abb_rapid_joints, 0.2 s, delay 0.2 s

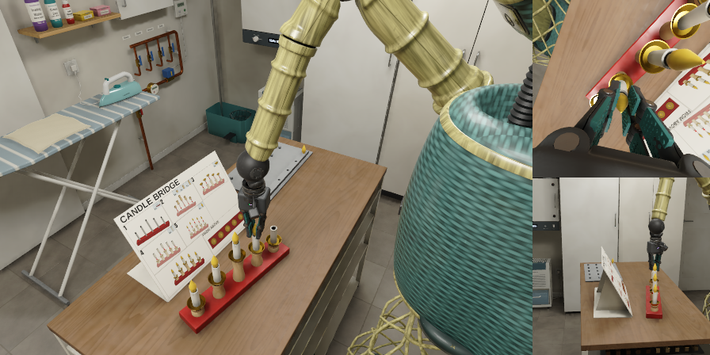R joints 138 -15 26 117 -19 -21 122, 571 74 182, 0 0 -100, 97 26 0, 15. Torso joints 804. Base. Camera 142 716 947, 42 -69 -60, -86 -51 -1
MoveAbsJ [138.2,-15.5,26.2,116.7,-19.1,-20.6,122.4], vmax, fine, tool0;
g_MoveTo 14.8;
Set_torso [803.9];
Set_base [0.0,0.0,0.0];

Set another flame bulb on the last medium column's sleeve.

MoveAbsJ [138.1,-15.3,26.2,116.7,-19.3,-20.6,122.1], vmax, fine, tool0;
g_MoveTo 28.0;
